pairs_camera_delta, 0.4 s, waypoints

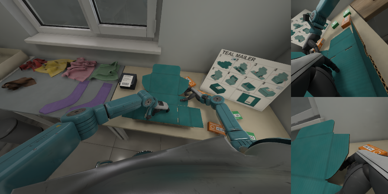R 266 -14 720, -81 24 53, 13 -82 56, 48, tips 15 4 125, 15 90 126, 6 43 74. L 102 107 656, 1 56 83, -97 21 -13, 59, tips 15 5 124, 15 -94 125, 6 -44 73. Base. Head -13 56. Camera 617, 0 -57 -82

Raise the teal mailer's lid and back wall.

R: position x=+0 y=+0 z=+2 rotation rx=-0.1 ry=+0.1 rz=+0.0 grip=-1 thumb thumb_x=+0 thumb_y=+0 thumb_z=+0 index index_x=+0 index_y=+0 index_z=+0 middle middle_x=+0 middle_y=+0 middle_z=-1 | L: position x=-27 y=-9 z=-8 rotation rx=-0.2 ry=-3.9 rz=-5.0 grip=-1 thumb thumb_x=+0 thumb_y=-2 thumb_z=+1 index index_x=+0 index_y=-3 index_z=+0 middle middle_x=+0 middle_y=+0 middle_z=+1 | base forward=+0 left=+1 turn_left=+0.0
